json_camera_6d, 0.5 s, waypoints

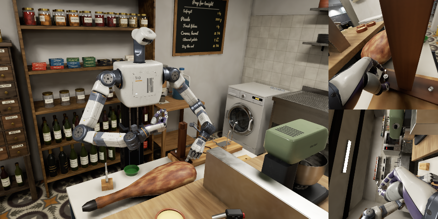R -6 12 1234, 28 -82 50, 96 22 -19, 0, tips 16 38 124, 16 56 124, 7 45 63, -10 43 56, -22 42 50. L 152 301 1454, -40 84 37, 33 -24 91, 21, tips 16 -28 124, 15 -84 126, 6 -44 74, -10 -40 66, -21 -39 59. Base. Camera 841, 3 -94 -34
{"right": {"position": [-0.006, 0.012, 1.234], "rotation": [-0.046, -0.535, -0.843, 0.958, 0.217, -0.189], "gripper": 0.000, "thumb": [0.016, 0.038, 0.124], "index": [0.016, 0.056, 0.124], "middle": [0.007, 0.045, 0.063], "ring": [-0.010, 0.043, 0.056], "little": [-0.022, 0.042, 0.050]}, "left": {"position": [0.152, 0.301, 1.454], "rotation": [-0.853, -0.489, 0.181, 0.331, -0.238, 0.913], "gripper": 0.021, "thumb": [0.016, -0.028, 0.124], "index": [0.015, -0.084, 0.126], "middle": [0.006, -0.044, 0.074], "ring": [-0.010, -0.040, 0.066], "little": [-0.021, -0.039, 0.059]}, "base": [0.000, 0.000, 0.000]}

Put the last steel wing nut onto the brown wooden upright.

{"right": {"position": [-0.006, 0.012, 1.234], "rotation": [-0.046, -0.535, -0.843, 0.958, 0.217, -0.189], "gripper": 0.000, "thumb": [0.017, 0.049, 0.120], "index": [0.018, 0.045, 0.121], "middle": [0.007, 0.045, 0.063], "ring": [-0.010, 0.043, 0.056], "little": [-0.022, 0.042, 0.051]}, "left": {"position": [0.145, 0.301, 1.450], "rotation": [-0.884, -0.466, -0.031, 0.144, -0.335, 0.931], "gripper": 0.006, "thumb": [0.016, -0.037, 0.122], "index": [0.016, -0.062, 0.123], "middle": [0.006, -0.044, 0.073], "ring": [-0.010, -0.040, 0.065], "little": [-0.021, -0.040, 0.059]}, "base": [0.000, 0.000, 0.000]}
